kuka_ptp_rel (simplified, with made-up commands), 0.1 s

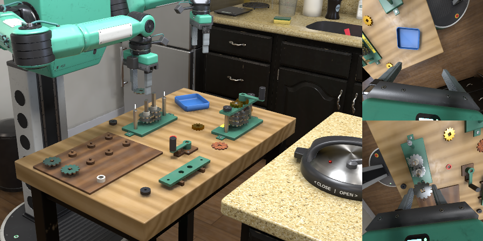R joints 95 28 -90 115 -85 90 2, 473 -47 146, 0 0 -100, 100 -8 0, 49. L joints 107 72 -93 127 -78 96 -69, 436 329 204, 1 -1 -100, -82 58 -2, 110. Torso joints 621. Base. Camera 1488 -1197 699, -55 74 -40, 80 60 1

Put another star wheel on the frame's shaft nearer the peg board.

R: PTP_REL {A1 -0.35, A2 -1.60, A3 -0.25, A4 -0.55, A5 -0.59, A6 -0.19, A7 -0.16}
R: GRIP(41.3)
